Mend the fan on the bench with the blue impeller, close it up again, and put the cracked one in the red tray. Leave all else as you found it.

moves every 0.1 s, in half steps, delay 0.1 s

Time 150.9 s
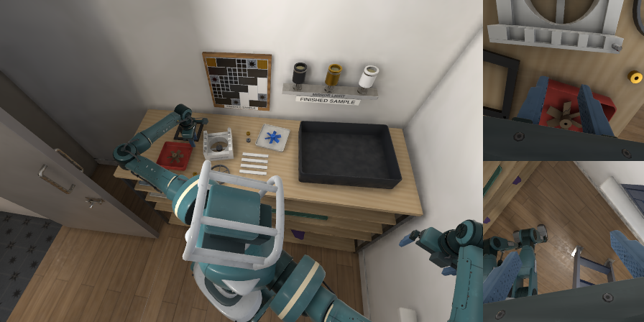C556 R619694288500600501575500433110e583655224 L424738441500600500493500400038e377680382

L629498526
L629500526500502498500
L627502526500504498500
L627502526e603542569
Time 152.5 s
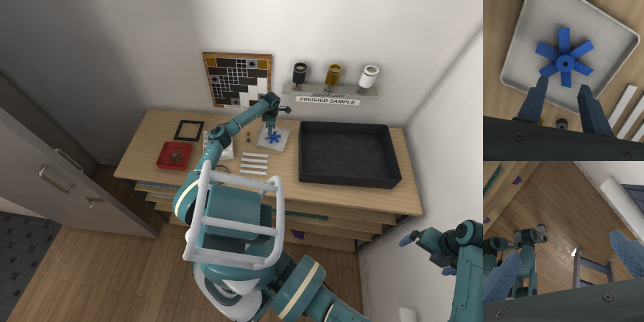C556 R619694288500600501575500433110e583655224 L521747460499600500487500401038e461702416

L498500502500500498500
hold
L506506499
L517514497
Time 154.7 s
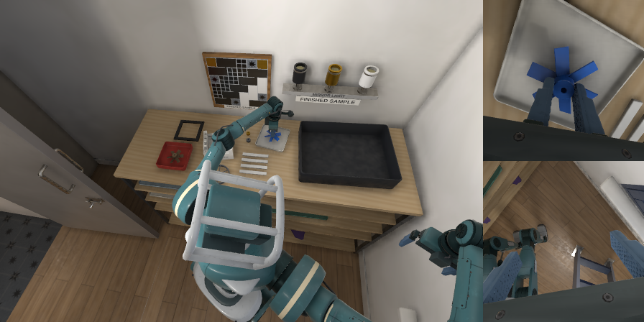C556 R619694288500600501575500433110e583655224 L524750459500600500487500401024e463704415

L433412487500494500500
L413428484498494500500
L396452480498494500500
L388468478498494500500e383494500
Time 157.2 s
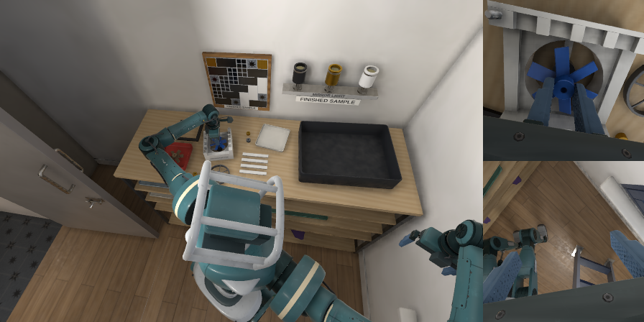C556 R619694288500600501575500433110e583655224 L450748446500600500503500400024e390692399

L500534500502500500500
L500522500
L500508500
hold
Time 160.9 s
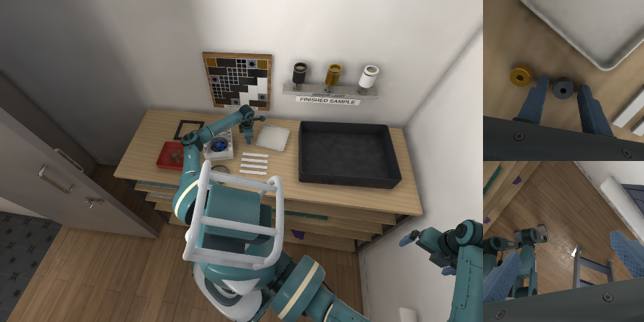C556 R619694288500600501575500433110e583655224 L490761457500600500510500400037e427709416

L500504500
hold
hold
L498478500
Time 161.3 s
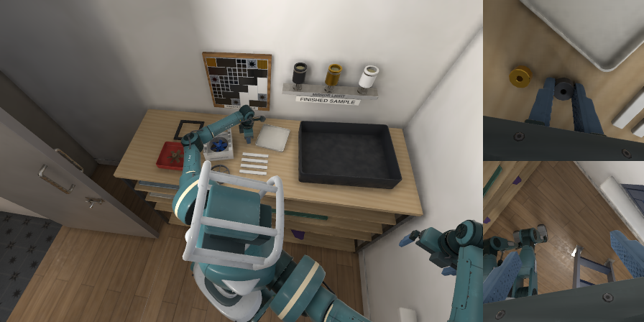C556 R619694288500600501575500433110e583655224 L490761457500600500510500400022e427709416

L492454497500498500500
L471426491500494500500
L448414486500490500500
L426416480500488500500
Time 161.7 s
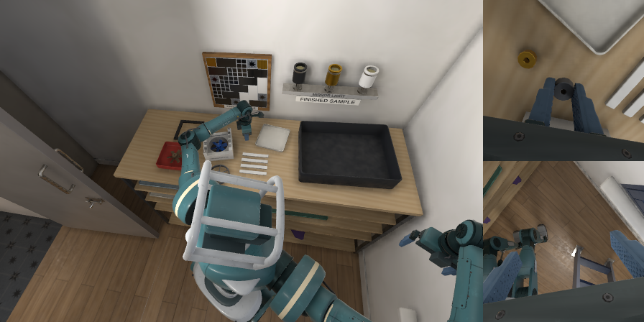C556 R619694288500600501575500433110e583655224 L486751456500600500512500401022e425706416

L411430474500486500500
L397452470498482500500
L392472469498480500500
L394498469498482500500
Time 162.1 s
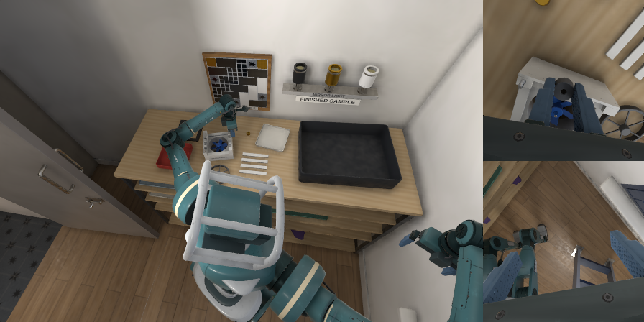C556 R619694288500600501575500433110e583655224 L467738451500600500523500403022e408699411

L405522471500484500500
L434542482500490502500
L465550490500494502500
L488536496
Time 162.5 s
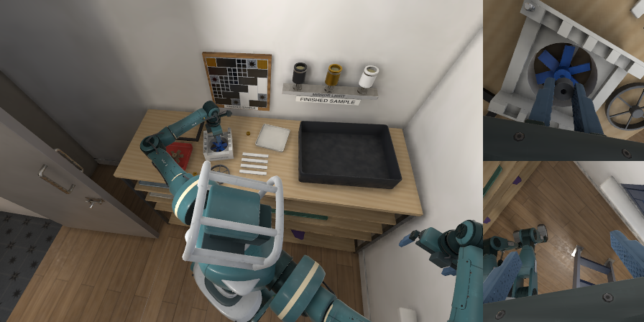C556 R618694288500600501575500433110e583655224 L451743446500600500532500405022e391693400

hold
hold
hold
L502510502
L500520502
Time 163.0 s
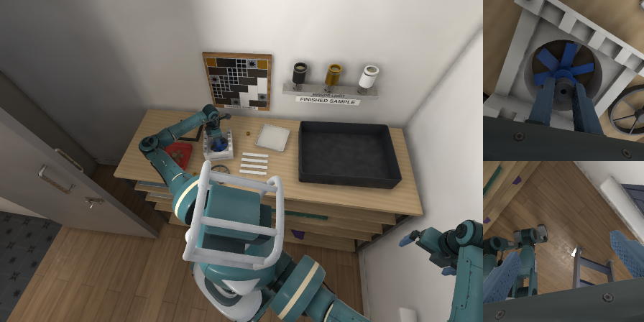C556 R619694288500600501575500433110e583655224 L450746445500600500533500406022e390693399

L500524500
L500520500
hold
L500504500
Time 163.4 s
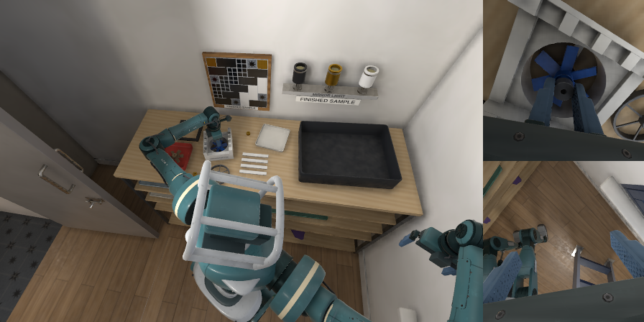C556 R619694288500600501575500433110e583655224 L450750446500600500533500406022e390693399

hold
hold
L500502500500550500500
L500502500500598500500
L500502500498622500500
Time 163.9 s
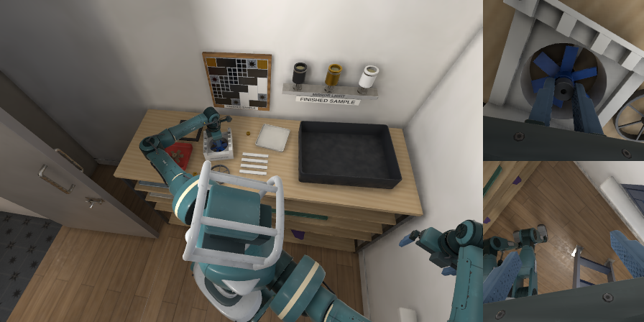C556 R619694288500600501575500433110e583655224 L450751446500600500522500402022e390693399

L500502500498624500500
L500502500500626500500
L500502500500626500500
L500502500500624500500
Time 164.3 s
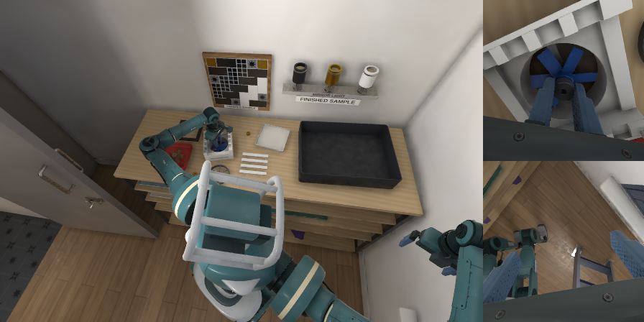C556 R619694288500600501575500433110e583655224 L450751446500600500439500421022e390693399

L500502500500624502500
L500502500500626502500
L500502500500626502500
L500502500500624502500
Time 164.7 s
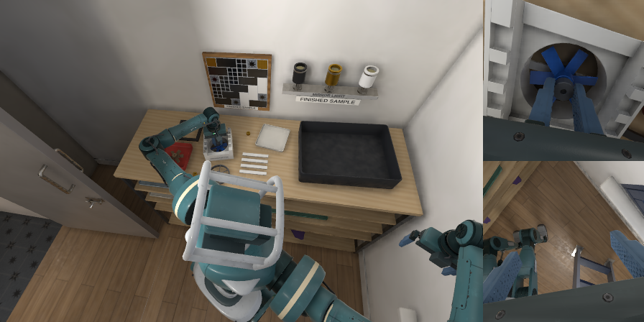C556 R619694288500600501575500433110e583655224 L450751446500600500400500498022e390693399

L500502500500624502500
L500502500500624502500
L500502500500624502500
L500502500500626502500
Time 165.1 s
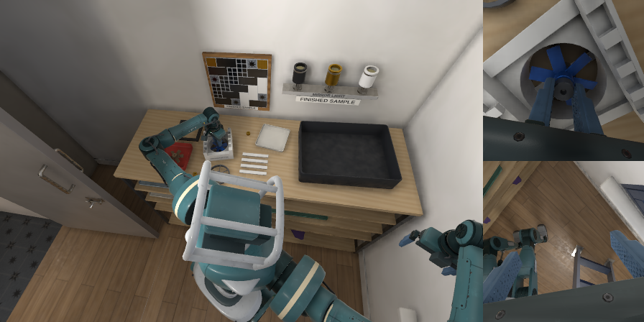C556 R619694288500600501575500433110e583655224 L450751446500600500435500576022e390693399

L500502500500626502500
L500502500500624500500
L500502500500624500500
L500502500500624502500e500496502
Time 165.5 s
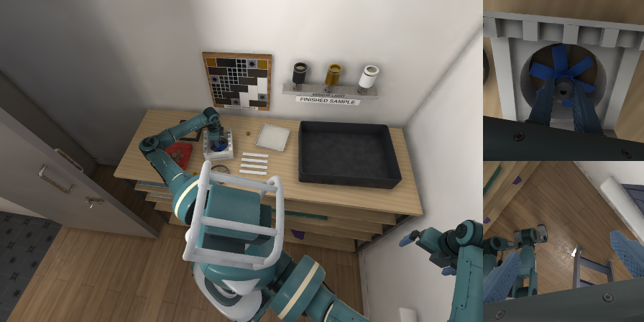C556 R619694288500600501575500433110e583655224 L450751446500600500518500598022e390693399

L500502500500626502500
L500502500500626502500
L500502500500624502500
L500502500500624502500
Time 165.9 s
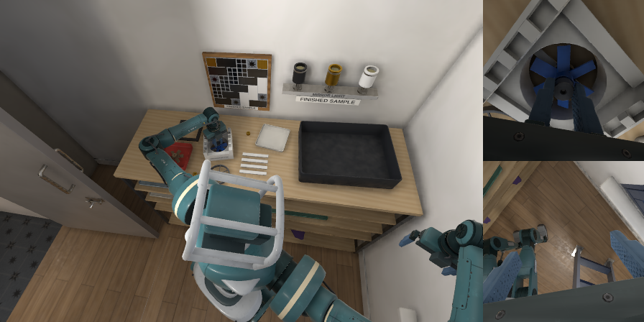C556 R619694288500600501574500433110e583655224 L450751446501600500588499547022e390693399

L500502500500624502500
L500502500500624502500
L500502500500618502500
L500502500500576502500
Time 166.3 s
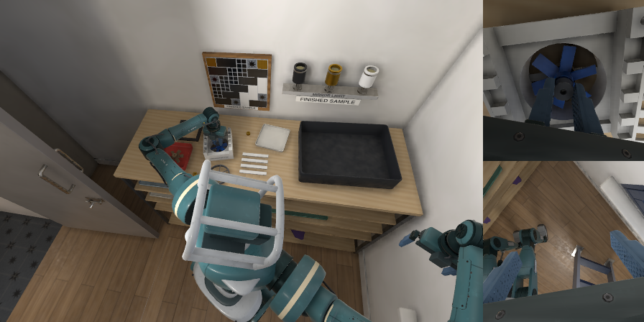C556 R619694288500600501575500433110e583655224 L450751446501600500593499462022e390693399

L500502500500530502500
hold
hold
L500502500500500500511
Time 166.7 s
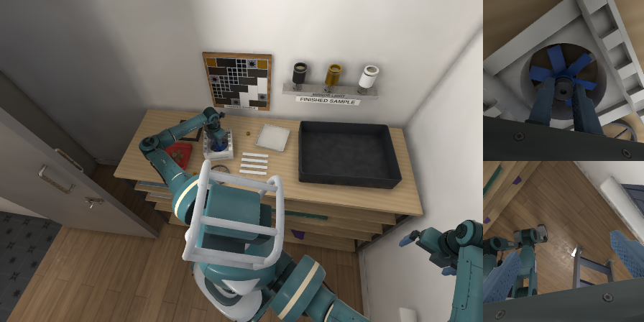C556 R619694288500600501575500433110e583655224 L450751446501600500574500433022e390693399

hold
hold
hold
L500500500500490500500
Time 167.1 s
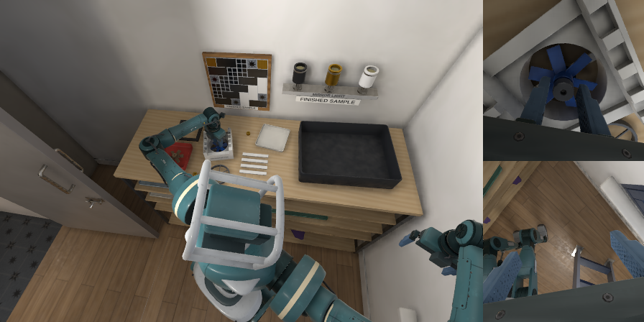C556 R619694288500600501575500433110e583655224 L450751446501600500574499433033e390693399

L500500500500450500500
L500498500500406500500
L500498500500382500500
L502500500500376500500
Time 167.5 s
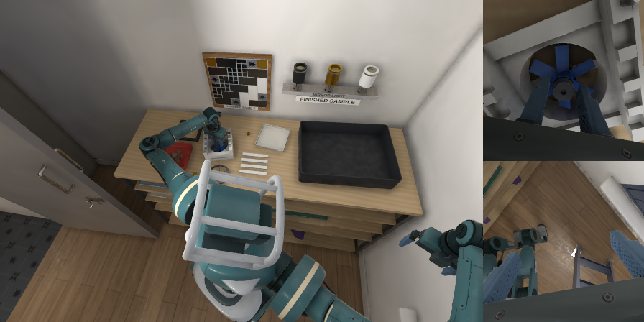C556 R619694288500600501575500433110e583655224 L450751446501600500592499461033e390693399

L500500500500376500500
L500500500500376500500
L500500500500376500500
L500500500500376500500
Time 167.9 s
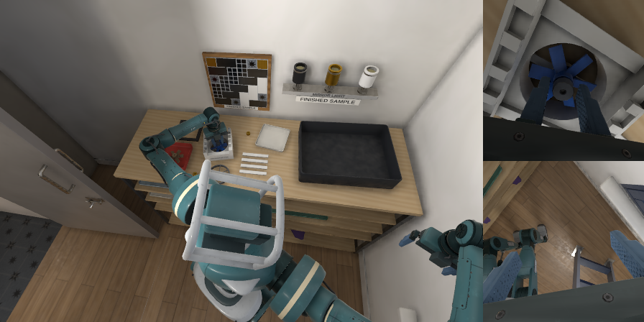C556 R619694288500600501575500433110e583655224 L450751446500600500588500547033e390693399

L500500500500376500500
L500500500500376500500
L500500500500374500500
L500500500502376500500
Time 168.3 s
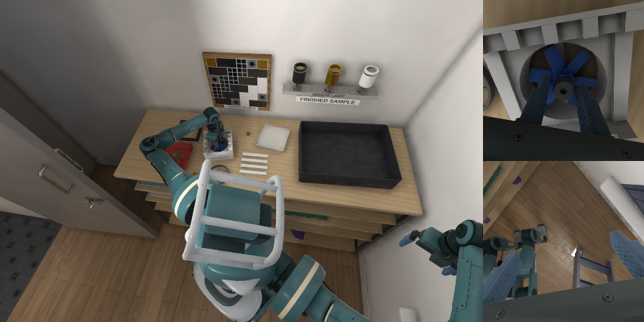C556 R619694288500600501575500433110e583655224 L450751446500600500520500598033e390693399

L500500500502376500500
L500500500500376500500
L500500500500376500500
L500500500500376500500
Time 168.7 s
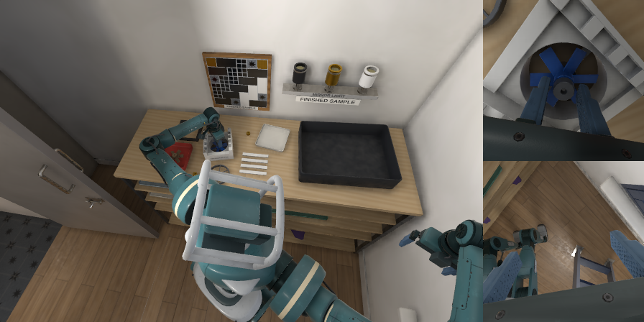C556 R619694288500600501575500433110e583655224 L450751446500600500436500577033e390693399

L500500500500376500500
L500500500500376500500
L500500500502376500500
L500500500502376500500
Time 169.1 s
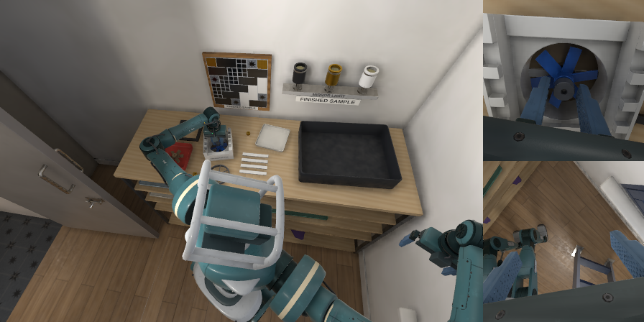C556 R619694288500600501575500433110e583655224 L450751446500600500400500500033e390694399

L500500500500376500500
L500500500500376498500
L500500500500374500500
L500500500500376500500
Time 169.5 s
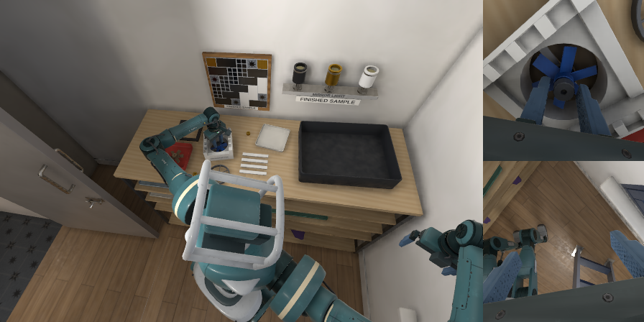C556 R619694288500600501575500433110e583655224 L450751446500600500437500422033e390694399

L500500500500376500500
L500500500502384500467
L500500500500424500500
hold
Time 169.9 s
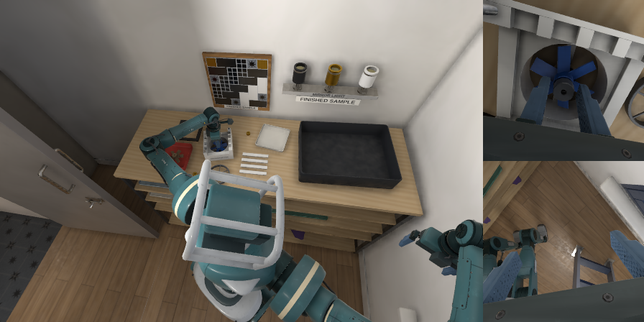C556 R619694288500600501575500433110e583655224 L450751446500600500519500402033e390694399

hold
L500500500500500500500
hold
hold
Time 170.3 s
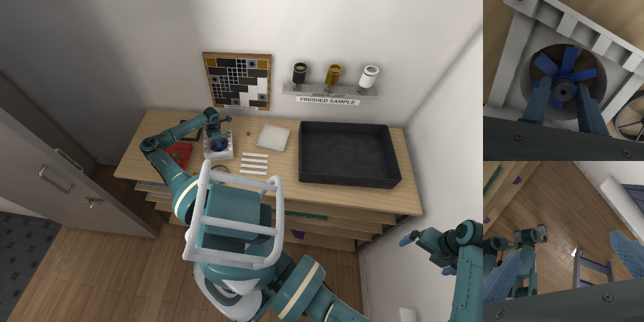C556 R619694288500600501575500433110e583655224 L450751446500600500531500405027e390694399

hold
L500500500500508500500
L500502500500550500500
L500502500500594500500
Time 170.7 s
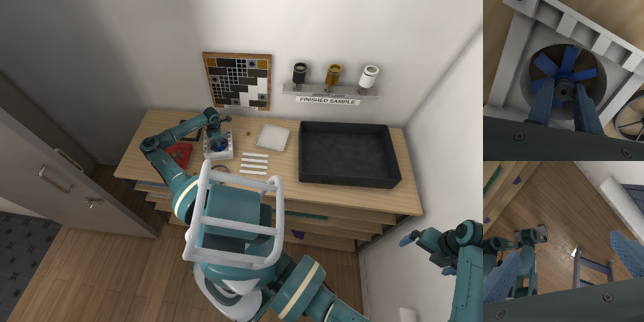C556 R619694288500600501575500433110e583655224 L450751446500600500530500405024e390694399

L500502500500618500500
L500502500500622500500
L500502500500624500500
L500502502500624500500
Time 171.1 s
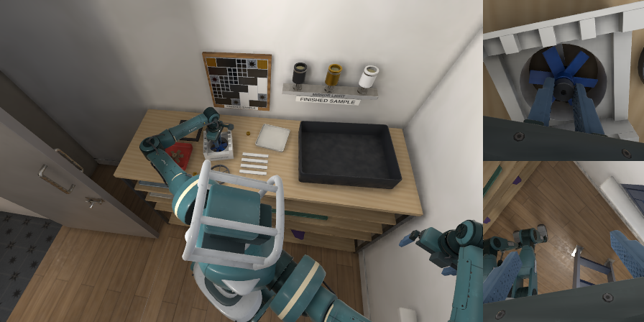C556 R619694288500600501575500433110e583655224 L450751445500600500457500410024e390694399

L500502502500624500500
L500502502500624500500
L500502502500624500500
L500502502500624502500
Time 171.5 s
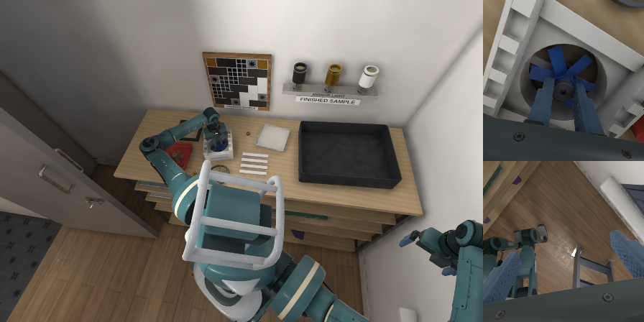C556 R619694288500600501575500433110e583655224 L450751445501600500403501477024e390694399

L502502502500624502500
L502502502500624500500
L502502502500624500500
L502502502500624500500e500494502
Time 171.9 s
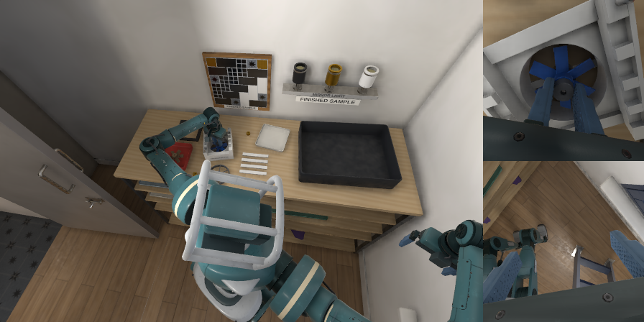C556 R618694288500600501575500433110e583655224 L450751445500600500420500560024e390694399

L502502502500624500500
L502502500500624500500
L502502500500624500500
L502502500500624500500
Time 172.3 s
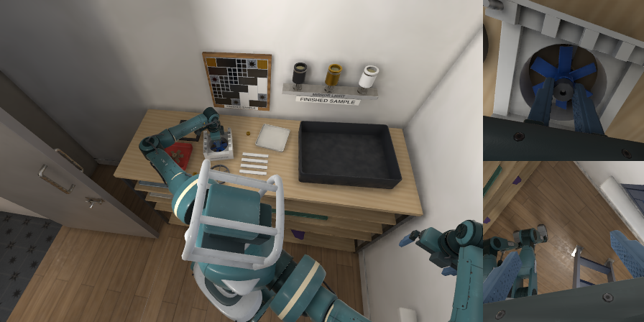C556 R619694288500600501574500433110e583654223 L450751446500600500496500600024e390693399

L502502500500624500500
L502502500500626500500
L502502500500626502500
L502502500500624502500
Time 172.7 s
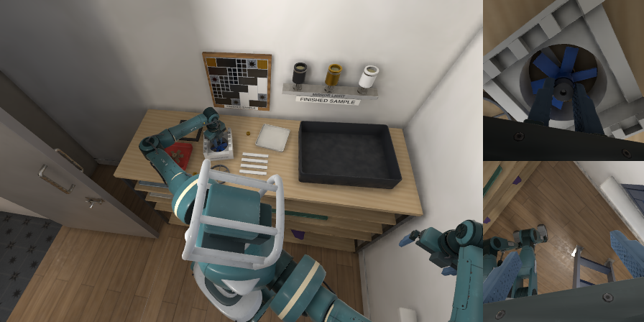C556 R619694288500600501575500433110e583655223 L450751446501600500575499566024e390693399

L502502500500624500500
L502502498498624500500
L500502498498624502500
L500502498500616502500
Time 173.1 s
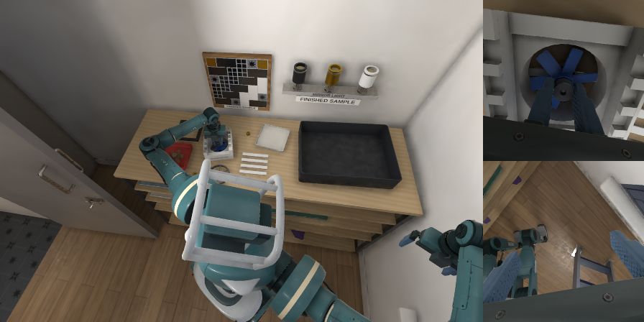C556 R619694288500600501575500433110e583655223 L450751446500600500599500484024e390693399

L500502500500576500500
hold
hold
hold
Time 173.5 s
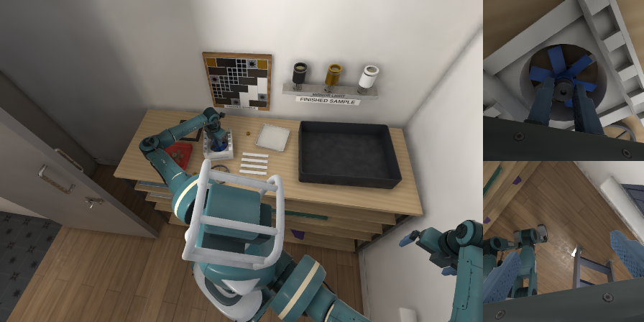C556 R619694288500600501575500433110e583654223 L450751446501600500575500434024e390693399

L500502500500500500510
hold
hold
hold
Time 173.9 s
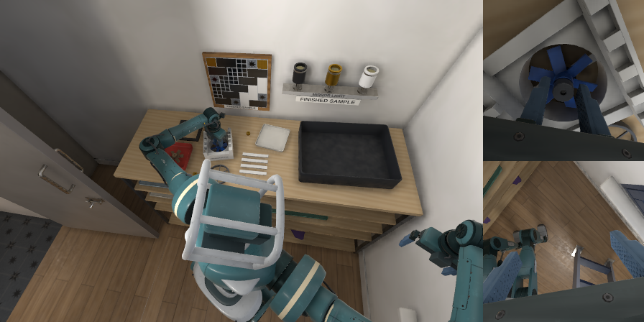C556 R619694288500600501575500433110e583655223 L450751446501600500575500434034e390693399

L500500500500474500500
L500498500500426500500
L500498500500390500500
L500498500500378500500
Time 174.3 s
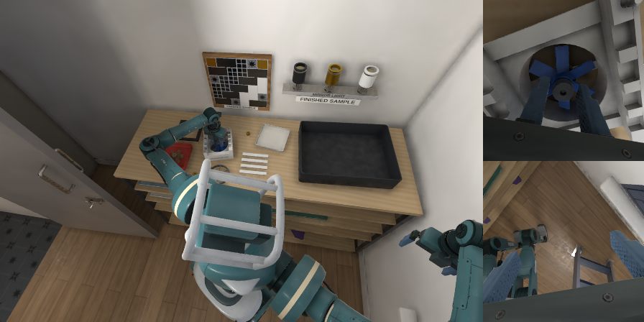C556 R619694288500600501575500433110e583654223 L450751446500600500593500463034e390693399

L500500500500376500500
L500500500500376500500
L500500500500376500500
L500500500500376500500
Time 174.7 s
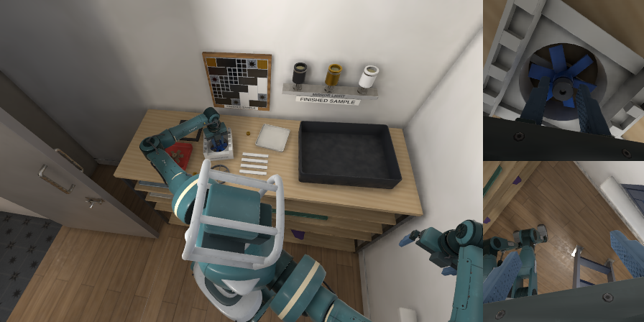C556 R619694288500600501575500433110e583654223 L450751446500600500588500548034e390694399

L498500500500376500500
L498500500502376500500
L500500500502374500500
L500500500500376500500
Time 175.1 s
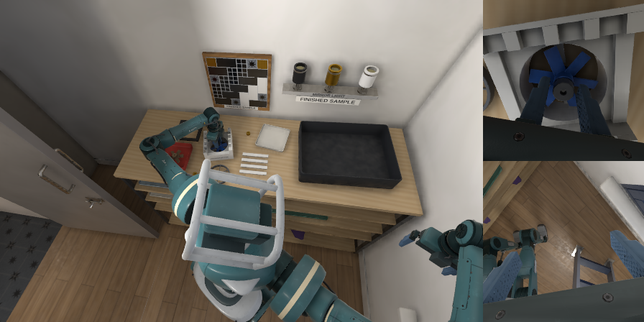C556 R619694288500600501575500433110e583654223 L450751446500600500519500598034e390694399

L500500500500376498500
L500500500502376500500
L500500500502376500500
L502500500500376500500
